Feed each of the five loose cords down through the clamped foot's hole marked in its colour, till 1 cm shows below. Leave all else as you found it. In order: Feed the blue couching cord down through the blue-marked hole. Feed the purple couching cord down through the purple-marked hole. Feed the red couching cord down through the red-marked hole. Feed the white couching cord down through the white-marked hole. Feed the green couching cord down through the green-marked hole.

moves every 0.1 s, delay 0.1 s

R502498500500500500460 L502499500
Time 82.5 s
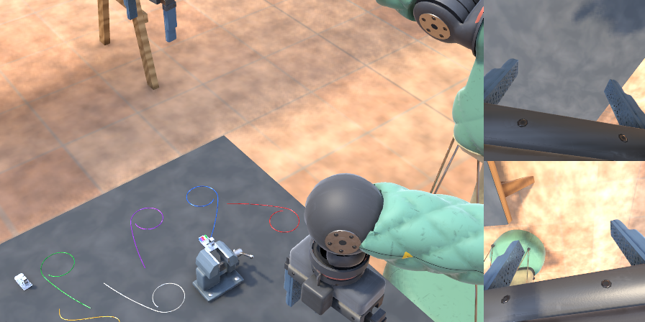C543 R455687544500600500428500570110e508668652 L529694374500600500572500430110e654658363

R503498496500503500460 L502498501500503501500
R504499490500508500460e494492490 L501498503499507502500
R507500480500515500460e491490485 L501498506498513504500
R510502470500523500460e487487478 L501498510498520505500
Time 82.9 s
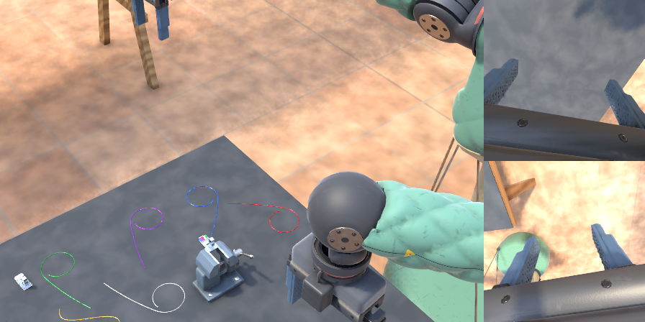C543 R456687539501600500438500578046e506666649 L529694375497600499563501423110e656658362

R512502462500528501460e485484473 L502497511497526506500
R513504457500532501474 L502497513495530508500
R514504455499535500500 L502497514494532508500
R514503455499535500500 L501496515494532507500e505507497
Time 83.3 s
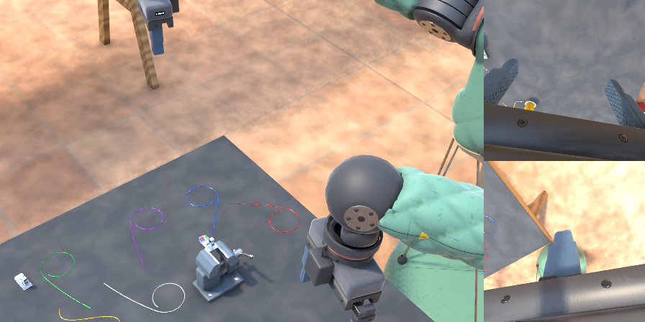C543 R460689523500600501474499597000e502661641 L529694380486599496530500405110e659660361

R512504457499535500500 L501497516492532507500e506505497
R512503460499535500500 L502496515491531507500e506506497
R512504462499535500500 L502496515490531507500e505508497
R512504461500536500500 L501496515489531507500e505508497
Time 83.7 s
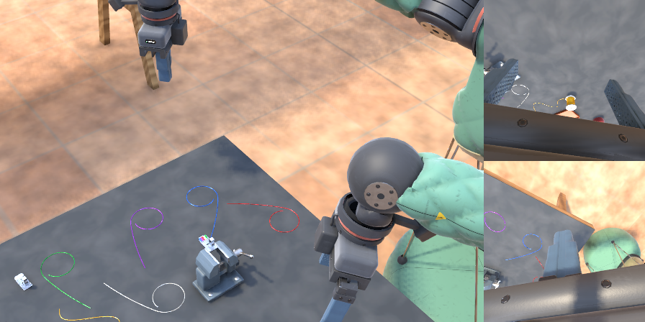C543 R466692502500600500534500594000e497648625 L529693387472596492477486404110e665662359

R511504461500535500500e488488462 L501497514488531506500e505507497
R512504461499535501500 L502497514487530506500e506506497
R512506462499535501500 L501496515486529506500e506506497
R512504461499536500514 L502495516485530506500e504505498
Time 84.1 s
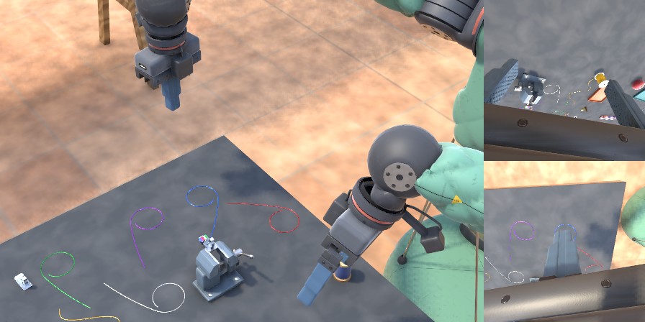C543 R470695487500600501572500569000e494643614 L529692392461591490443468424110e668663358

R512504461499536500500 L502496515484530506500e504505498
R512504461500535500500 L502496514483528505500
R513510458500533500500 L502496515482528505500
R513518454500530501500 L502496515481527505500
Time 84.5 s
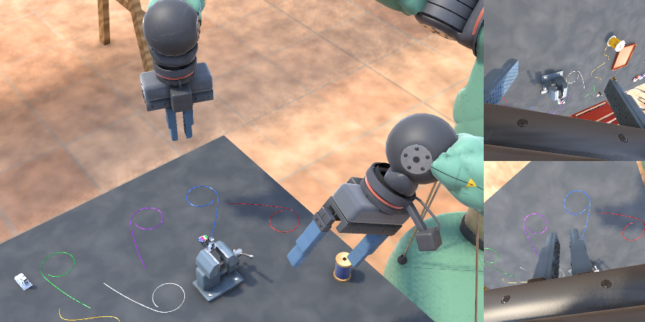C543 R475697470501600501598499522014e492635598 L529690399449585488422448466110e671663357

R514523454499525501500 L502496515480526505500
R512522459499518500500e497498451 L502495514479526505500e503498500
R510518468499512500500 L502496518478525506500
R508512478499508501500 L502496523477523508500
